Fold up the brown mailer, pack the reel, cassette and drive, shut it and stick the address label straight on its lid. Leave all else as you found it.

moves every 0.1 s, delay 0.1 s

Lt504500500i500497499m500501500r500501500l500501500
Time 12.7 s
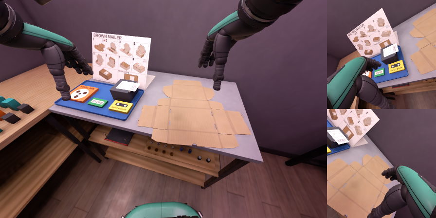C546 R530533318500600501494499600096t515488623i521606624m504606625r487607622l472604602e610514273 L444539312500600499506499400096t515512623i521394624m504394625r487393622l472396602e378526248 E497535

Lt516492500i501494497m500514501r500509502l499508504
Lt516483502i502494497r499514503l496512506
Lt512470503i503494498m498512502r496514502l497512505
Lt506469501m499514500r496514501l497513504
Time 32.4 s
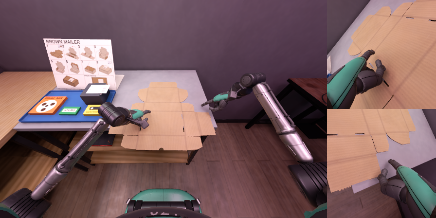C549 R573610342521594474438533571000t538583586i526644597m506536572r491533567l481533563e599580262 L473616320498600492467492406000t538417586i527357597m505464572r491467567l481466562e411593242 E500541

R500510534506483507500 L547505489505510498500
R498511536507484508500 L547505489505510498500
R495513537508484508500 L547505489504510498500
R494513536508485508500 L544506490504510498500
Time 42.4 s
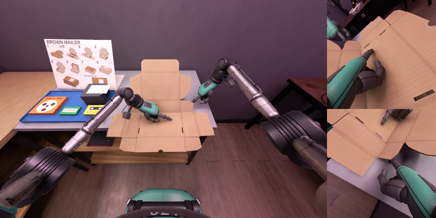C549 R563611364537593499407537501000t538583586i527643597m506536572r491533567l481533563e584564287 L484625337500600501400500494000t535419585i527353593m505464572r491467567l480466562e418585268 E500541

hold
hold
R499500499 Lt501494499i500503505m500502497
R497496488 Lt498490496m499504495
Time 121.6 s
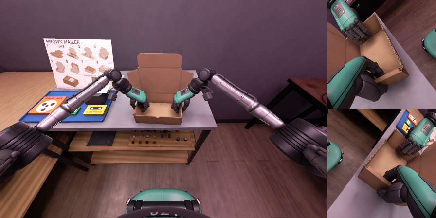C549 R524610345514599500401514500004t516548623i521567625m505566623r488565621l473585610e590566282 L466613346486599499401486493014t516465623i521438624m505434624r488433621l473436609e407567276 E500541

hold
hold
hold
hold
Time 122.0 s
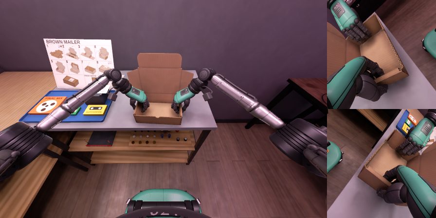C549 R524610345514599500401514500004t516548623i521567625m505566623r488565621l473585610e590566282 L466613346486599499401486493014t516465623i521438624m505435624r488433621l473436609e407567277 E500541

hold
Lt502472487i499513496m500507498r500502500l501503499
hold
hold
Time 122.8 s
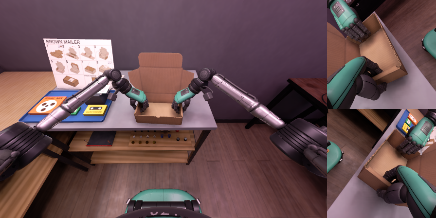C549 R525610345514599500401514500004t516547623i521566625m505566623r488564621l473585610e591566282 L466613346486599499401486493005t516460622i521441624m504439624r488436620l473437609e407566276 E500541

Rt500506498i500497499m500499500r500499500 Lt500494498i500503499m500501499r500501500
Rt500499500i500501500m500501500r500501500 Lt500500499i500499500m500499500r500499500l500499500
Rt500499500r500502500l500502500 L501499500t500501500i500498500m500498500r500498500l500498500
Rt500499499i500502500m500502500r500503500 Lt500501499i500497500m500497500r500497500l500497500
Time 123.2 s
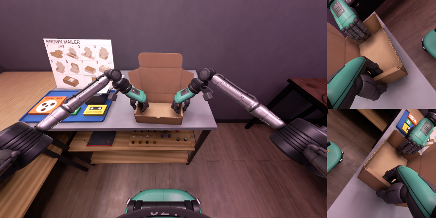C549 R524609345514599500401514500008t516544624i521567625m505566623r488565621l473586610e591566282 L466613346486599499401486493008t515463623i521441624m504438624r488436621l473437609e407566277 E500541

R500500500t500499499i500503500m500503500r500503500l500503500 Lt500501500i500497500m500497500r500496500l500497500
Rt500493500i500506500m500507501r500506500l500505499 Lt500507500i500494500m500494500r500494500l500494500
Rt499478500i500511500m500513501r500511501l500509496 Lt500516501i500488501m500489501r500489501l500489500
Rt499477500m499512501r500510501l500508497 Li500490501m500491501r500492501
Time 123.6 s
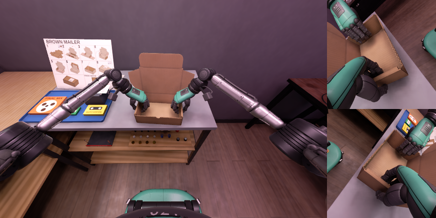C549 R524610345514599500401514500018t516539624i521572625m505572624r488570621l472591609e590566282 L466613346486599499401486493018t515468623i521435624m504433624r488430621l473432609e407566277 E500541

Rt499484500i500504500m499507501r500505501l500505498 Lt500510501i500493501m500495501r500496501
Ri500499500m499501501r499500500l500499501 Lr500501500
Ri500496500m500497501r499497500 Lt500501501
Ri500496500m500496500r500497500l500497501
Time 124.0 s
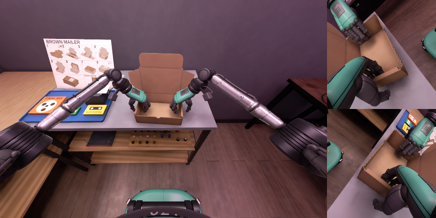C549 R524610345514599500401514500044t515519624i521577625m504580625r487577622l472595607e590566282 L466613346486599499401486493040t515481624i521426625m504426625r488425622l473424609e407566277 E500541

Rt500500501m500496500l500497501
Rm500496500l500497501
Rl500496501
Rl500496501
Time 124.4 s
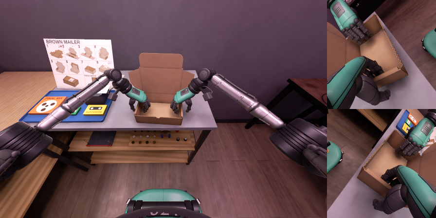C549 R524610345514599500401514500041t515519625i521574625m504576625r488575622l472592608e590566282 L466613346486599499401486493039t515480624i521426625m504426625r488425621l473424609e407566277 E500541

Rl500496501
Rl500496501
Rl500496500
R501500500l500496500 L499500500
Rl500496500
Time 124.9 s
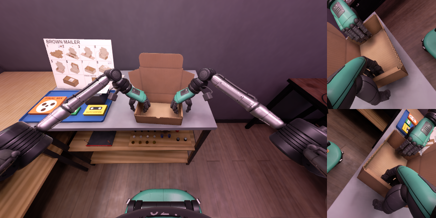C549 R524610345514599500401514500040t515519625i521574625m504575625r488575622l472585609e590566282 L466613346486599499401486493039t515480624i521426625m504426625r488425621l473424609e407566277 E500541

Rl500496500
Rl500495500
R500498500500501500500l500496500 L500498499500501499500
R496490498500505502500l500497500 L500488500500505498500
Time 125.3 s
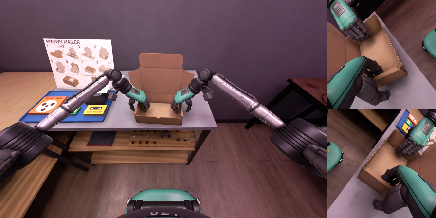C549 R525610345514599500401514500040t515519625i521574625m504575625r488575622l472579609e591566282 L466613346486599499401486493039t515480624i521426625m504426625r488425621l473424609e407566277 E500541

R493479497501508504500 L501475501500508497500
R494469497501506503500 L501465501500506497500
R500465499 L498463500
R512471499 L488470500
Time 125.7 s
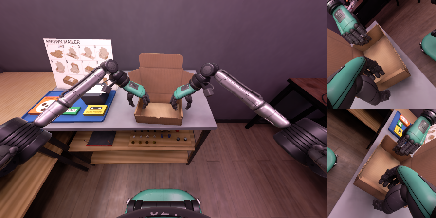C549 R522600344510599500401510508040t515519625i521574625m504575625r488575622l472577609e592565281 L466602346490599500401490501039t515480624i521426625m504426625r488425621l473424609e407564278 E500541

R521481499 L480481501
R517491499 L483492501
hold
hold
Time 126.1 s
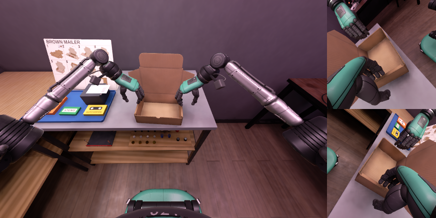C549 R529594344510599500401510508040t515519625i521574625m504575625r488575622l472577609e596562281 L460595347490599500401490501039t515480624i521426626m504426625r488425621l473424609e404561278 E500541

hold
hold
R501505499500501500500 L501505499500501500500
R502510498 L501510499
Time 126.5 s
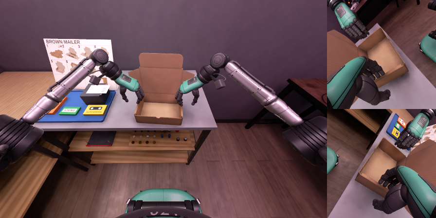C549 R529594344510599499401510508040t515519625i521574625m504575625r488575622l472577609e596562281 L460596347490599500401490501039t515480624i521426626m504426625r488425621l473424609e404561278 E500541

R502512498 L501512500
R501510499 L500510500
R501513499 L499513500i500498500
R501516500 L499516501m499498501
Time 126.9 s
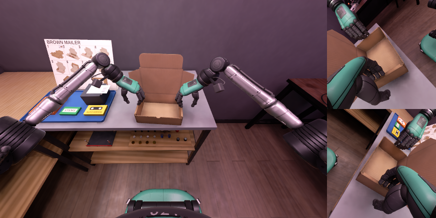C549 R529596344509600500401509509039t515519625i521573625m504574625r488575622l472577609e596563280 L461598347491600501400491501037t515480624i521428625m504427624r488425621l473424609e405562279 E500541

Ri501502501 L498516501i500496501
Ri501503502 Lm499496503
Ri501504502m500502501 Li501494502m500495503
Ri501505502m500503501 Lm500494503
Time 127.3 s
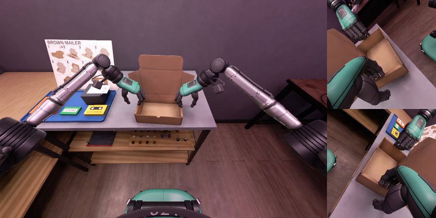C549 R528597345508600501401508509037t515519625i521571624m504573624r488575622l472577609e596564280 L461599348492600501400492502036t515480624i520429624m504429623r488425621l473424609e405563279 E500541

Ri501506502 Li501493502m500494504
Ri501507502m500503501 Li501492502m500493504
Rm500503502
Ri501508503m500503502 Li501491501m499492504
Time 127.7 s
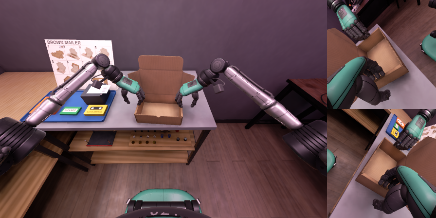C549 R528597345508600500401507509038t515519625i521572625m504573625r488575622l472577609e596564280 L461599348492600502400492501037t515480624i521428625m504428624r488425621l473424609e405563279 E500541

Ri501508502
Ri501508502m500503501 Li501491501m499492504
Ri501508501 Li501492501m499491504
Ri501509501 Li500503500
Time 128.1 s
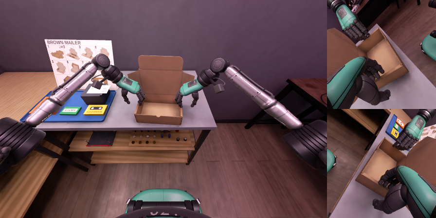C549 R528597345507600501401507509039t515519625i521573626m504575626r488575622l472577609e596564280 L461599348492600502400492502041t515480624i522420626m504429624r488425621l473424609e404563279 E500541

R502509501 L497508501i499506499m499489505
R501490500499500497500 L498489501m499488505
R497471499500500500500 L501470499499500500500m500488505e496488504
R490460496503500507500i500501500m500499500 L510460492502499492500m500494501e491491498
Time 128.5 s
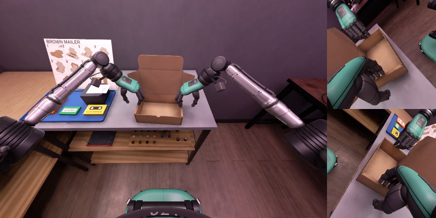C549 R529594343509600500401509509044t515519625i522580627m504577626r488575622l472577609e597563279 L461595346491600500400491502043t515480624i521425625m503420628r488425621l473424609e404562277 E500541

R485464491505500513500i499495499m500498499 L516463485503497486500m501505498e488499489
R482473489506501517500i499494499m500498499 L519473482504497483500m501508497
R482481490506501518500 L519481483504497482500
R482487491505500518500m500499500 L519488484504497482500
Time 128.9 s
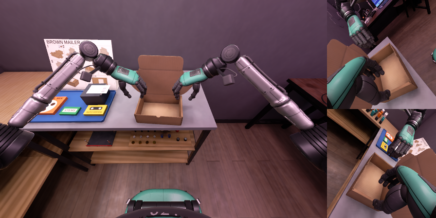C549 R522580341490599507401489510041t515519625i521576626m504575625r488575622l472577609e599563278 L468582342510599506401510498041t515480624i521425625m504424626r488425621l473424609e400561275 E500541

R482489491505500517500e507511485 L518489484504497482500
R483490490505501517500i500499500 L517490483504497481500
R486492490505501516500 L514492485503497484500
R492496494503500510500 L509496491502499490500
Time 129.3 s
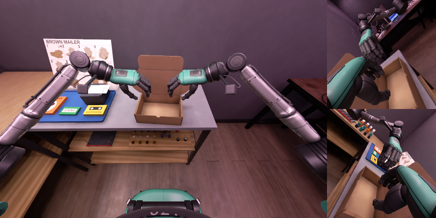C549 R514575337466593514407465509040t515519625i521575626m504574625r488575622l472577609e602567271 L476577335535593513407536495040t515480624i521425625m504425626r488425621l473424609e396567265 E500541

L503499497
hold
R500501500
hold
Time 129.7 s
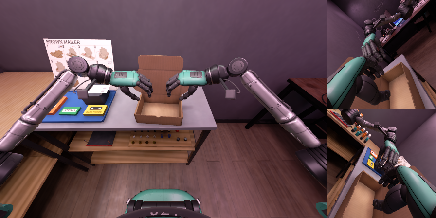C549 R512575336461591515409459508040t515519625i521574626m504574625r488575622l472577609e603570269 L478576334540591515409541495040t515480624i521425625m504425626r488426621l473424609e395569262 E500541

hold
R500500499 L500501499
hold
hold
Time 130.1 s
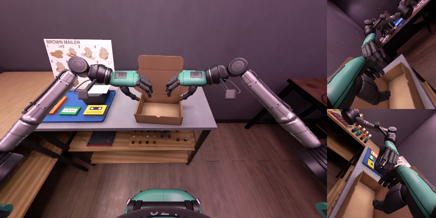C549 R512575336461591515409459508040t515519625i521574626m504574625r488575622l472577609e603570269 L478576334540591514409541495040t515480624i521425625m504425626r488426621l473424609e395569262 E500541

hold
B500501500
B502507500
B504516500
R498500500 B507527500
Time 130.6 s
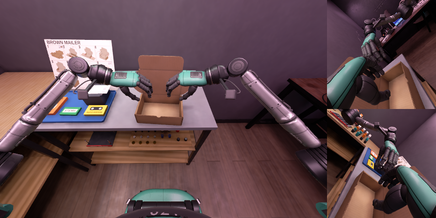C549 R512574336460591515409459508040t515519625i521574626m504574625r488575622l472577609e602570269 L478576334539591515409540495040t515480624i521425625m504425626r488425621l473424609e395569262 E500541

B509537501
B512547501
B513554501
B515560500
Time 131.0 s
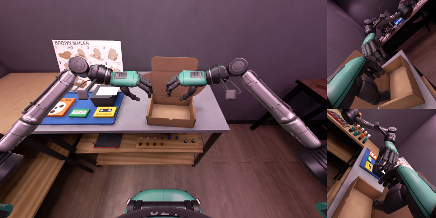C549 R512575336461591515409459508040t515519625i521574626m504574625r488575622l472577609e602570269 L478576334540591515409541495040t515480624i521425625m504425626r488426621l473424609e395569262 E500541

B516565501
B517568501
B517569501
B517569500
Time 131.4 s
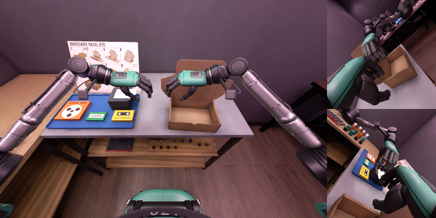C549 R513575336461591515409459508040t515519625i521574626m504574625r488575622l472577609e606570268 L478577334540591514409541495040t515480624i521425625m504425626r488426621l473424609e399569261 E500541

B516567501
B515563501
B514558501
B513551500
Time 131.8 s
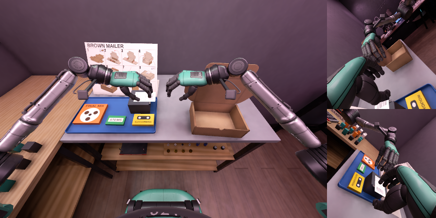C549 R513575336461591515409460508040t515519625i521574626m504574625r488575622l472577609e606570268 L478577334540591514409541495040t515480624i521425625m504425626r488426621l473424609e399569261 E500541

B511543500
B509534501
B506524501
B503513500
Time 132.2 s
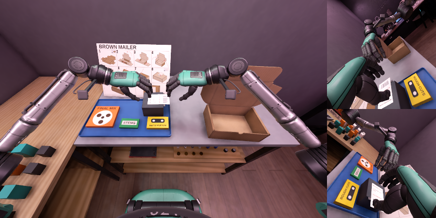C549 R513575336461591515409460508040t515519625i521574626m504574625r488575622l472577609e605570268 L478577334540590514409541495040t515480624i521425625m504425626r488426621l473424609e397569262 E500541

hold
hold
hold
hold
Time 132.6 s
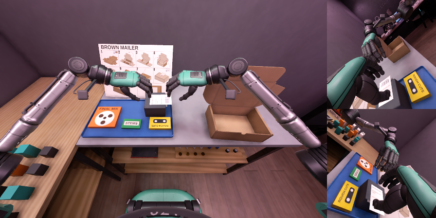C549 R512575336461591515409459508040t515519625i521574626m504574625r488575622l472577609e602570269 L478576334540591514409541495040t515480624i521425625m504425626r488426621l473424609e395569262 E500541

hold
Rt505494500i500493500m500493500r500493500l500493500
Rt505478500i502494501m499493501r498491500l500488500
Rt505481501i501487497m500487496r499487497l500488499
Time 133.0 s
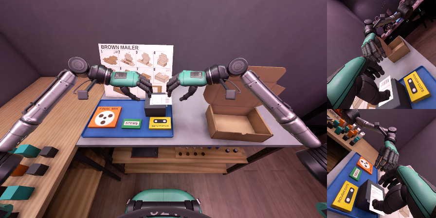C549 R513575336461591515409459508042t518512625i521569626m504569626r487569622l472571609e603570269 L478577334540591514409541495040t515480624i521425625m504425626r488426621l473424609e395569262 E500541

Rt502485500i501487497m501487495r500487496l501488498
Rt500487498i500487496m501488494r501488495l502489498
Rt499488498i499488495m500488494r502488495l503490497
Ri498488494m500489493r502489494l504490496
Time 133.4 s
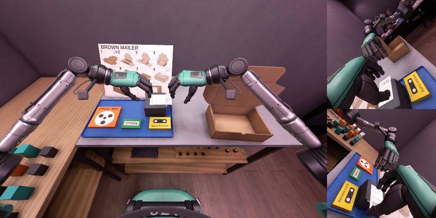C549 R513575336461591515409459508047t520493625i522555622m505555620r487555617l473557607e603570269 L478577334540591514409541495040t515480624i521425625m504425626r488426621l473424609e395569262 E500541

Rt500496499i498488494m500489493r502489493l504490496
Ri499489493m501490492r501490493l503491495
Ri499490493m501491492r501490492l503491495
Ri500494494m502491491r501491492l503492494
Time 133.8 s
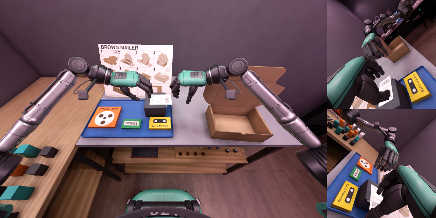C549 R512575336461591515409459508038t519487623i520540614m505541610r490541608l478545601e603570269 L478577334540591514409541495040t515480624i521425625m504425626r488426621l473424609e395569262 E500541

Ri499496495m500492491r501492491l504492494
Ri500497496m500493491r501492491l504493493
Ri500498496m499496493r501494491l504494493
Ri500498496m500498494r501496493
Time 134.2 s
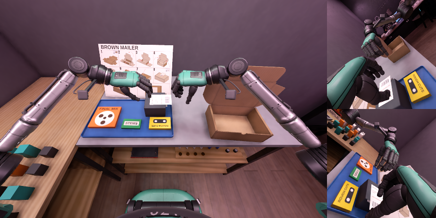C549 R512575336461591515409459508030t520487623i519534607m506531599r491530597l480535594e603570269 L478577334540591514409541495040t515480624i521425625m504425626r488426621l473424609e395569262 E500541

R501499501i500499496m500499495r500498494l503498495
Ri500499496m500500495r500499495l503499496
Ri500499496m500500496r500500496l503499496
Ri500499496m500500496r500500496l503499496
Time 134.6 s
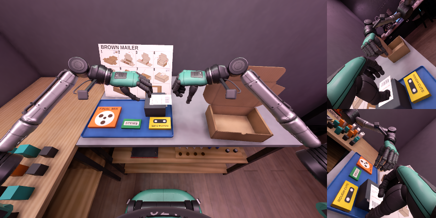C549 R513574336461591515409459508029t520487623i520532601m506530591r492527589l481532588e603570269 L478577334540591514409541495040t515480624i521425625m504425626r488426621l473424609e395569262 E500541

Ri500499496m500501496r500500496l503499496
Ri500499496m500501496r500501496l502499496 Lt500502500i500497500
Ri500499496m500501496r500501497l502500496 Lt500515501i500483499m499491500r499496500l499498500
Ri500499496m500501496r499501497l502500496 Lt500534497i500464493m499471496r500486500l499490499
Ri500499496m500501496r499501497l502500496 Lt500546487i500456486m500460491r500465495l497473493
Ri500500496m500501496r499501497l502500496 Lt499539483i500463483m500458485r500457488l496463484
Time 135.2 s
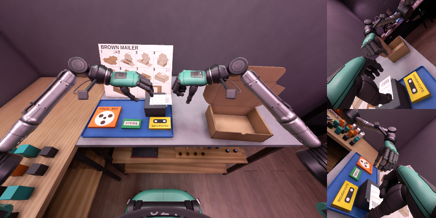C549 R513574336461591515409459508029t520487623i520530594m506532585r492528582l481531582e603570269 L478577334540591514409541495070t515496625i521407624m504414625r487420622l472420609e395569262 E500541

Ri500500496m500501496r500501497l502500496 Lt499523485m500474488r500461484l497467480
Ri500500496m500501496r500502497l502500496 Lt500510491m500487492l501481485
Ri500500496r500502497l502500496 Lm500494495r500490493l501491491
Ri500500496m500501499r499502497l502500496 Ll500495494
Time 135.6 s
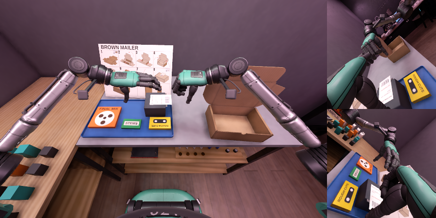C549 R513574336461591515409459508030t520487623i520530588m506533579r492529577l481531577e603570269 L478577334540591514409541495096t515536607i521371607m504372610r488371606l470379588e395569262 E500541

Ri500501496r499501497l502501496 L499500500499496501500
Ri500501497l502501496 L496499500497489502500
Ri500501497l502501496 L494499500495483502500
Ri500501496l501501496 L493499501495481502500
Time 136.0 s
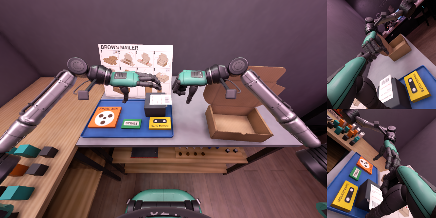C549 R513574336461591515409459508030t520487623i520531584m506534578r491531573l481531573e603570269 L477577334537591515409539488096t515536607i521370607m504370608r487370604l469376585e394569261 E500541

Rr500500501 L493499501495480503500
Ri500501497l502501496 L493500501494481503500
Rl502501498 L492500501494481503500
L491500501495481502500
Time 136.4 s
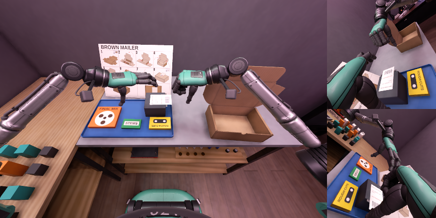C549 R513574336461591515409459508031t520487623i520532580m506534578r491531573l481532569e603570269 L474577334529594517414534461096t515536606i521370607m504370608r487370604l469376585e389565257 E500541

L491499501495480503500
L490500501495481503500
L490500502495481503500
L489502502494481503500
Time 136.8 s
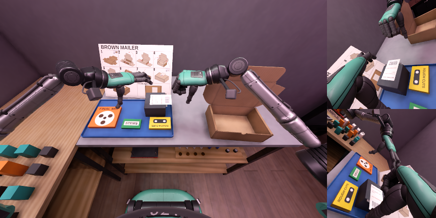C549 R513574336461591515409459508031t520487623i520532579m506534578r491531573l481532568e603570269 L470577335521596517428527436096t515536606i521370607m504370608r487370604l469376585e386562255 E500541

L488501502494481503500
L487501502495481503500
L486501502495481503500
L484502502495481503500
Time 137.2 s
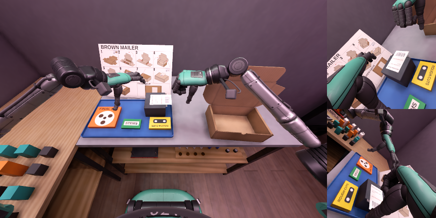C549 R513574336461591515409459508031t520487623i520532579m506534578r491531573l481532568e603570269 L464578336513598514447518417096t515536606i521370607m504370608r487370604l469376585e386561255 E500541

L482503502494481503500
L479505502494481503500
L475506502495481503500
L471507502495481503500
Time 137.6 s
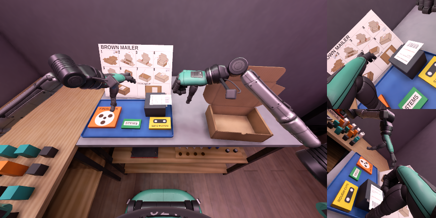C549 R513574336461591515409459508031t520487623i520532579m506534578r491531573l481532568e603570269 L455579336505600507474508404096t515536606i521370607m504370608r487370604l469376585e385560255 E500541

L464510502495482503500
L455514503495484503500
L451520502496488502500
R499500499 L453527501498494501500
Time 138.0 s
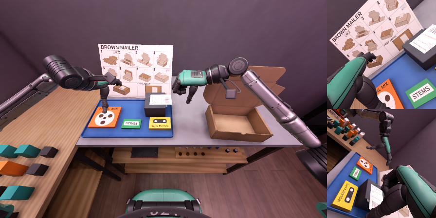C549 R513574336461591515409459508031t520487623i520532579m506534578r491531573l481532568e603570269 L442583337501600502496502400096t515536606i521370607m504370608r487370604l469376585e383558252 E500541

L460536501
L467544501
L478538500
L490521499
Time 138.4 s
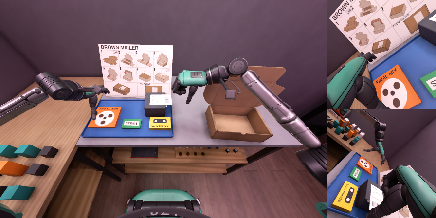C549 R513574336461591515409459508031t520487623i520532579m506534578r491531573l481532568e603570269 L425598337500600500501500400096t515536606i521370607m504370608r487370604l469376585e378553241 E500541

L498505500
hold
hold
hold
hold
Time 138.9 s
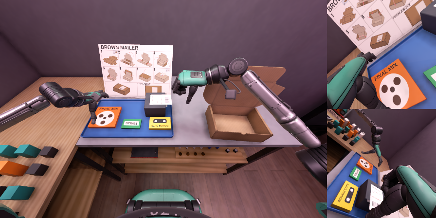C549 R513575336461591515409459508031t520487623i520532579m506534578r491531573l481532568e603570269 L422603337500600500501500400096t515536606i521370607m504370608r487370604l469376585e377553240 E500541

L501499500500499500500
hold
L501499500
hold
hold
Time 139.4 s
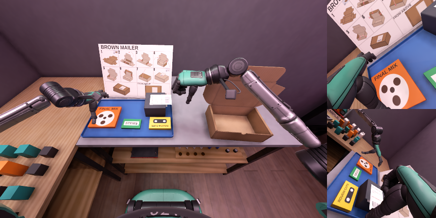C549 R513575336461591515409459508031t520487623i520532579m506534578r491531573l481532568e603570269 L422603337500600500502500400096t515536606i521370607m504370608r487370604l469376585e377553240 E500541

L500510500
L500520500
L500525499
L500524500e502505500
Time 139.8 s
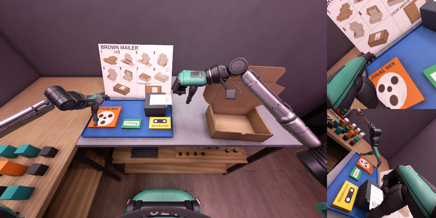C549 R513575336461591515409459508031t520487623i520532579m506534578r491531573l481532568e603570269 L422608337500600500502500400096t515536606i521370607m504370608r487370604l469376585e378555240 E500541

L500524500
L500523500
L500515499
hold
